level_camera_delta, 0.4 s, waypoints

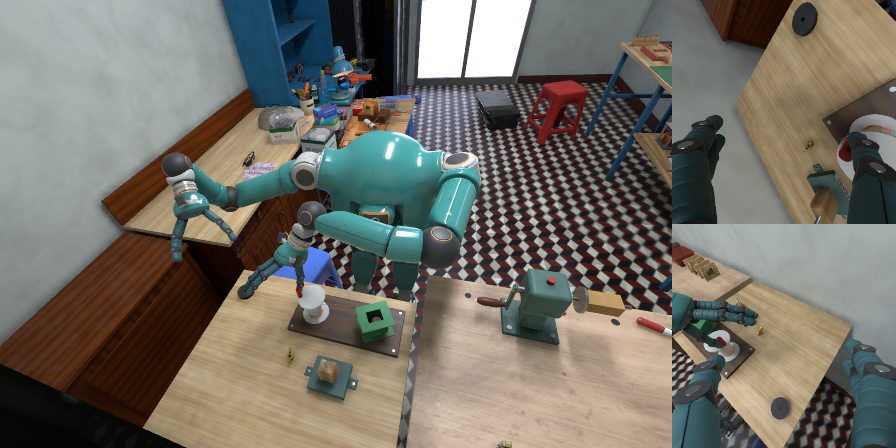R -421 553 550, 29 64 -71, -93 0 -37, 126, tips 0 -75 146, 12 74 147, -12 74 147. L -249 670 484, -55 77 -31, 69 63 36, 126, tips 0 80 144, 12 -74 147, -12 -74 147. Base. Camera 830, -8 68 73, 99 12 0

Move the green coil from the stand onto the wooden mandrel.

R500500499i500500500m500500500 L538500450499500501500t500494503 B500500500
